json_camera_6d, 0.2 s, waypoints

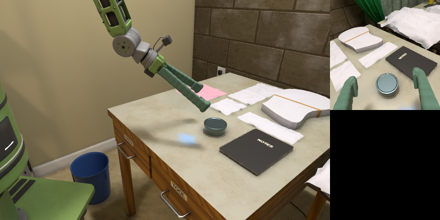R 132 -49 804, 80 53 28, 0 47 -88, 140. Camera 482, -2 -89 -46
{"arm": {"position": [0.132, -0.049, 0.804], "rotation": [0.604, -0.703, -0.375, -0.004, 0.468, -0.884], "gripper": 0.140}}

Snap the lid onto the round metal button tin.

{"done": true}
